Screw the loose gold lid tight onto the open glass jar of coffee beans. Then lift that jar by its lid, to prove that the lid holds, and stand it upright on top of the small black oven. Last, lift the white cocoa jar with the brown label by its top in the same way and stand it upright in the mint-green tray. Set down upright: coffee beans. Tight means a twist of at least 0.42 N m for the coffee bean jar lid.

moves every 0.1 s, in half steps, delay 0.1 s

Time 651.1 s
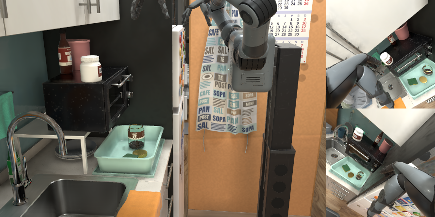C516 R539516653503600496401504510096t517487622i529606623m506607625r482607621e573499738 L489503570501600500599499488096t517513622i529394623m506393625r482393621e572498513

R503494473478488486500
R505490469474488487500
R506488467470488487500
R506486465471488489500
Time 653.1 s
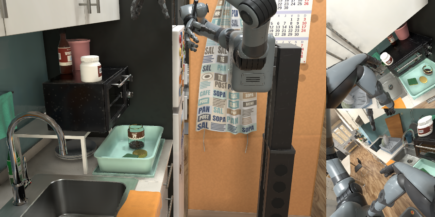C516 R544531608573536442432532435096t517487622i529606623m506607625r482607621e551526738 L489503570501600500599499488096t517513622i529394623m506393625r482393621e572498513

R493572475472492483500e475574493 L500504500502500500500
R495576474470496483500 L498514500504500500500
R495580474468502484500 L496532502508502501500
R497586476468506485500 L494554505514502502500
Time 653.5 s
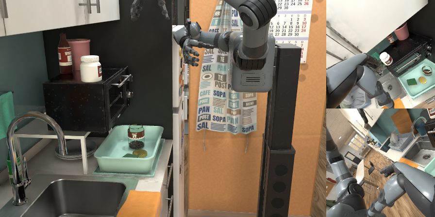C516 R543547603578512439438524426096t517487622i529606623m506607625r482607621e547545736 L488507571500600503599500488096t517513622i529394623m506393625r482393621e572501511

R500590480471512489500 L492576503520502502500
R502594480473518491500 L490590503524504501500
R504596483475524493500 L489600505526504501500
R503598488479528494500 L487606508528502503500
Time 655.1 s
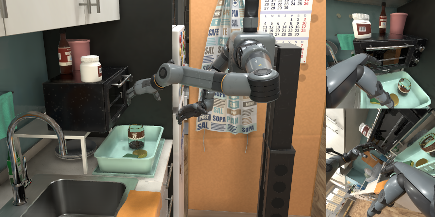C516 R530616608502499400401510497096t517487622i529606623m506607625r482607621e580588735 L479591589497575566600508495096t517513622i529394623m506393625r482393621e575560499

R490554535506536503500 L492592557507484491500
R490554537506536501500 L493592559507486491500
R491554543504536502500 L493592559509486491500
R487554548502536504500 L492592557509484491500
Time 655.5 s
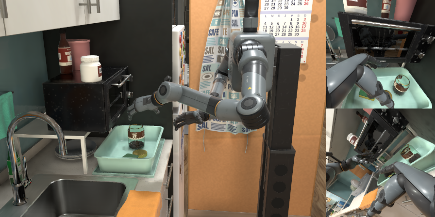C516 R527626615479504402403508521096t517487622i529606623m506607625r482607621e588592734 L477609600495572569600502505096t517513622i529394623m506393625r482393621e573579507

R487556548502536504500 L490590555507484493500
R487554548500534504500 L488588554503484494500
R486554552499534506500 L486582552500482498500
R486558554499534506500e519524470 L483572548498480502500
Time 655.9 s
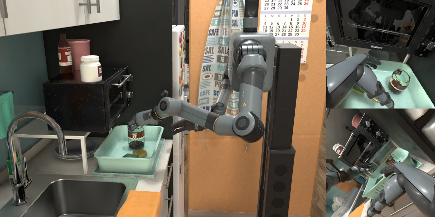C516 R523640627452503413413503548096t517487622i529606623m506607625r482607621e599598728 L474630614489569571598496518096t517513622i529394623m506393625r482393621e575603529

R490556551499534506500 L483566544496482502500
R493552547501532506500 L482560540496482504500
R496540537500524504500 L485548530496484504500
R499524522500516502500 L490532519498490502500
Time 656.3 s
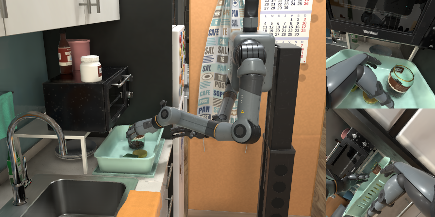C516 R521650638434500425425500566096t517487622i529606623m506607625r482607621e602603721 L470643623479570568595499531096t517513622i529394623m506393625r482393621e578612547

R499512510 L495516509
R498506504500504500500 L498506502
L500502498500498500500
hold
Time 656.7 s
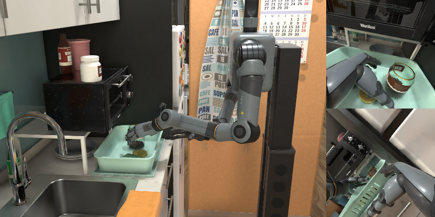C516 R520652639431500428428500569096t517487622i529606623m506607625r482607621e603604720 L469645624477570567595500533096t517513622i529394623m506393625r482393621e579613550

hold
L498500504
L497500508
L498502516498500500500e491502507
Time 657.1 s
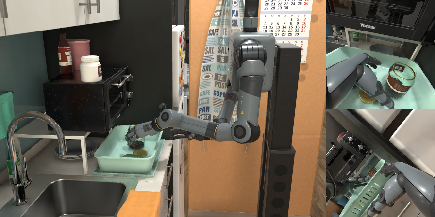C516 R520652639431500428428500569096t517487622i529606623m506607625r482607621e603604720 L468645625477570567594500533096t517513622i529394623m506393625r482393621e578613551

L497504525
L494504533
L490504539
L491504541
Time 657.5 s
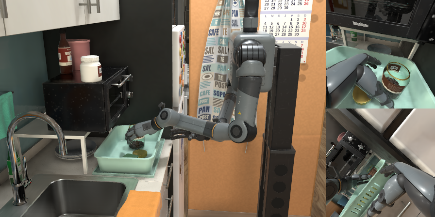C516 R520652639431500428428500569096t517487622i529606623m506607625r482607621e603604720 L467646631477571567594500533096t517513622i529394623m506393625r482393621e575614556

L488504540e479500527
L488504534e473498513
L491504527e475498507
L494502519e483498506
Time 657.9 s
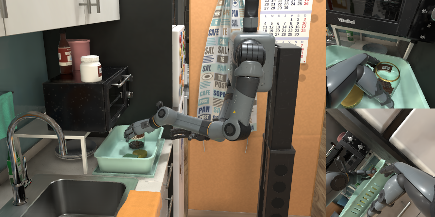C516 R520652639431500428428500569096t517487622i529606623m506607625r482607621e603604720 L465647639477571566594500533096t517513622i529394623m506393625r482393621e570614560

L495500513e491498507
R502500500 L499500508e497500506
Le498500502
hold
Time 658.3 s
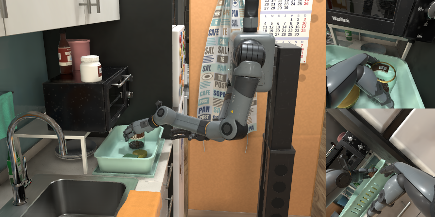C516 R521652639431500428428500569096t517487622i529606623m506607625r482607621e603604720 L464647641477571566594500533096t517513622i529394623m506393625r482393621e569614561

L500500500
Lm500501500r500501500
Lt500496501m500505500r500505500
hold
Lm500505500r500505500
Lt500493501m500505500r500505500
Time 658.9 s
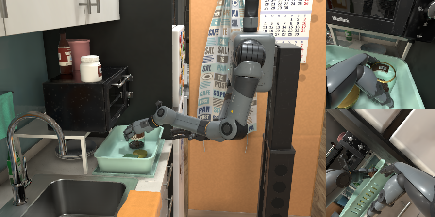C516 R521652639431500428428500569096t517487622i529606623m506607625r482607621e603604720 L464647641477571566594500533096t517509623i529394623m506398625r482398621e569614561

Lt500492501m500505500r500505500
Lm500505500r500505500
Lt500496500m500505500r500505500
Lt500497500m500499500r500505500
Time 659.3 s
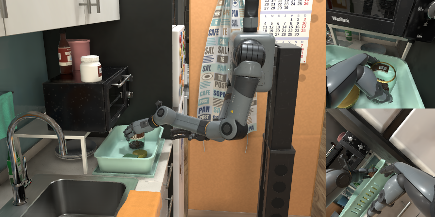C516 R521652639431500428428500569096t517487622i529606623m506607625r482607621e603604720 L464647641477571566594500533087t517501624i529394623m506403624r483404621e569614561

Lt500497500m500499500r500505500
Lt500492501i500506502m500504500r500498500
Lt501474500i499515504m500510500
Lt502459496i498523505m500515500
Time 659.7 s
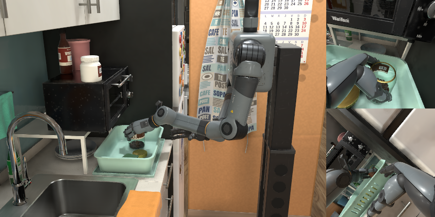C516 R521652639431500428428500569096t517487622i529606623m506607625r482607621e603604720 L464647641477571566594500533083t517498624i529396624m506403624r483407621e569614561

L500496500t503456494i499522504m500515500
L502488500t503456492i499523503m500516499r500501500
L506474499i499522503
L512454497t505456492i499520503m500517499
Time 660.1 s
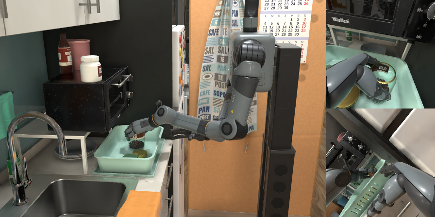C516 R520652639431500428428500569096t517487622i529606623m506607625r482607621e603604720 L464645641477571566594500533078t515496624i528401625m506404625r483405621e569614560

L520440496i499519503
L527432493e508498481
L535430490500502500500e509498475
L543434487500506500500t507457493i499521503e515496468
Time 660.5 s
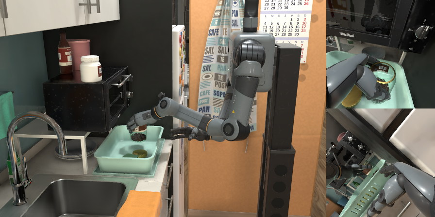C516 R521652639431500428428500569096t517487622i529606623m506607625r482607621e603604720 L469633639477571566594500533078t515496624i528400625m506403625r483406621e571614556

L554446482500512500500e523494455
L568462474500520500500e529488438
L577480467500528500500e537478419
L584492462500532500500e540466405
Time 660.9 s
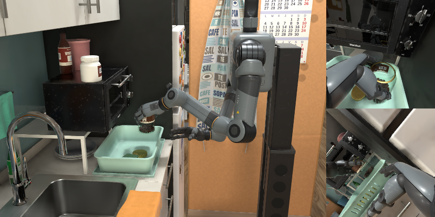C516 R520652640431500428428500569096t517487622i529606623m506607625r482607621e603604720 L482623635484571568598500522078t517496624i528401625m506404625r483406621e578611544

L586500464502534500500e537456403
L585506466502534500500e534448408
L574516476500528500500i499519503
L561530489500522500500
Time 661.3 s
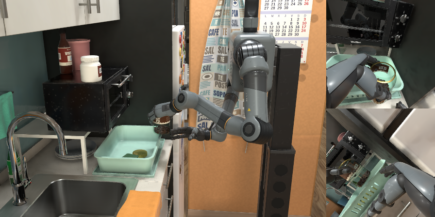C516 R521652639431500428428500569096t517487622i529606623m506607625r482607621e603604720 L501623628500571570600501499078t517496624i528401625m506404625r483406621e586601526

L547544503500514498500
L534556512500506498500
L524556517
L518550518
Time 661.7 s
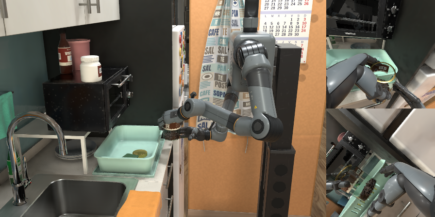C516 R521652639431500428428500569096t517487622i529606623m506607625r482607621e603604720 L510634629507571570600500490078t517496624i528400625m506404625r483406621e592601526

L514538513
L507524507
L502510502
hold
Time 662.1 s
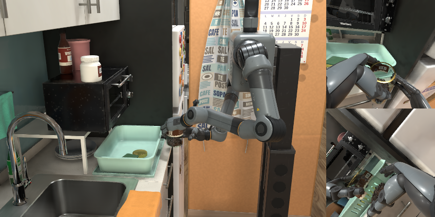C516 R521652639431500428428500569096t517487622i529606623m506607625r482607621e603604720 L512641632507571570600500490078t517496624i528400625m506404625r483406621e595603529

L500500500
hold
hold
R498498498
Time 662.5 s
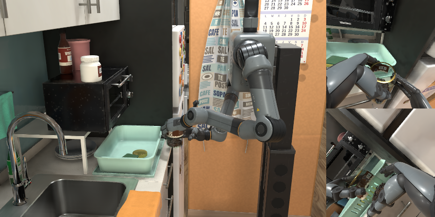C516 R521652639431500428428500569096t517487622i529606623m506607625r482607621e603604720 L512641632507571570600500490078t517496624i528400625m506404625r483406621e595603529

R493498495 Li499519503m499517499
R487498489
R482498484
R480496480
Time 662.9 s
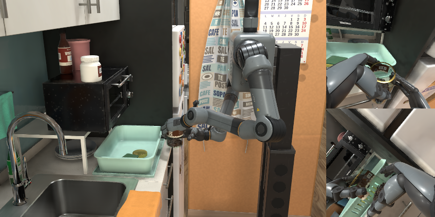C516 R518652638431500428428500569096t517487622i529606623m506607625r482607621e602605718 L512641632507571570600500490078t517496624i528400625m506404625r483406621e595603529

R477494478500500498500
R478496480
R480496482 Li499518503m499517499
R486498487
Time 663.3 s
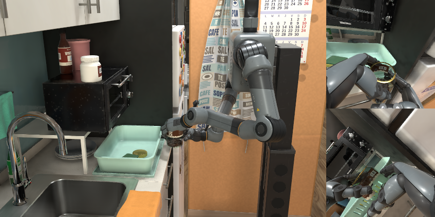C516 R514651634431500428428500569096t517487622i529606623m506607625r482607621e600606716 L512641632507571570600500490078t517496624i528400625m506404625r483406621e595603529

R493498493
R498498496
hold
hold
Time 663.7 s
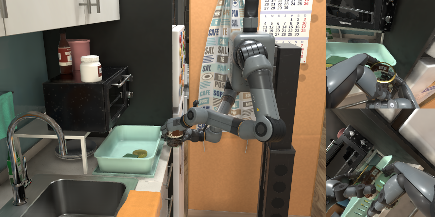C516 R512650632431500428428500569096t517487622i529606623m506607625r482607621e599607714 L512641632507571570600500490078t517496624i528400625m506404625r483406621e595603529

Rt500502501i500498501m500497500r500497500
Rt500504501i500496501m500495500r500495500
Rt500504501m500495500r500495500 Lt505456492i500518503m499517499
Rt500504501i499494500m500495500r500495500 Li500518503m499517499
Rt500508501i499494500m500495500r500495500 Li500518503m499517499
Ri499495500m500495500r500495500 Li500518503m499518499
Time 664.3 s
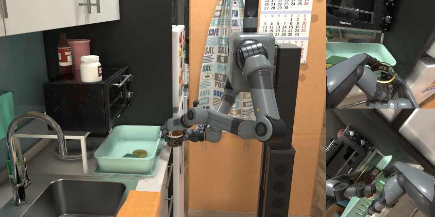C516 R512650632431500428428500569091t517492623i528599625m506600625r483600621e599607714 L512641632507571570600500490078t517496624i528400625m506404625r483406621e595603529

Ri499494500m500495500r500495500 Li500518503m499518499
Rt500503500i499494500m500495500r500495500 Li500518503m499518499
R500500500t500503500i500499500m500495500r500495500 Li500518503m499518499
Rt500499500i500501500m500495500r500499500 Li500517503m499518499
Rt500515501i499490501r500498500 Li500517503m499518499
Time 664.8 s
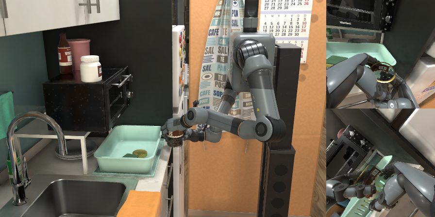C516 R512650632431500428428500569079t517499624i528595624m506594625r483594621e599607714 L512641631507571570600500490078t517496624i528400625m506404625r483406621e595603529

Rt501532499i498480501m500492500r500496500 Li500517503m499518499
Rt502546494i498473499m500487499r500493500 Li500517503m499518499
Li500517503m499518499
Rt503544493i498472498m500486499 Li500517503m499518499
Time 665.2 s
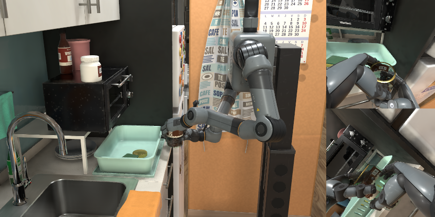C516 R512650632431500428428500569074t517503624i528593625m506594625r483594621e599607714 L512641632507571570600500490078t517496624i528400625m506404625r483406621e595603529

Ri498472498 Li500517503m499518499
Ri498472498 Li500517503m499518499
Li500517503m499518499
Li500517503m499518499
